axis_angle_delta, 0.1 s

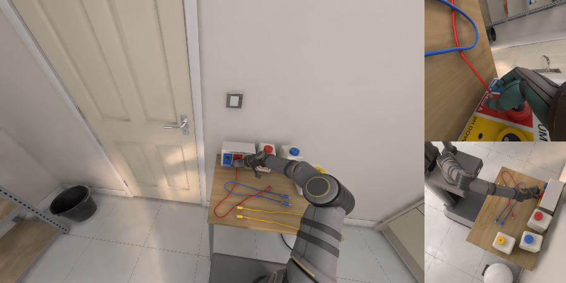R 617 95 45, 52 0 -85, 0 100 0, 12, tips 12 22 104, 13 57 105, 6 36 59. Base. Camera 25 170 698, 78 10 -62, 13 -99 0

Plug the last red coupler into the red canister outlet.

position: -0.1 0.0 0.1; gripper: 1.4; thumb: 0.0 -0.2 0.0; index: 0.0 0.2 0.0; middle: 0.0 0.0 0.2
base: 0.0 0.0 0.0
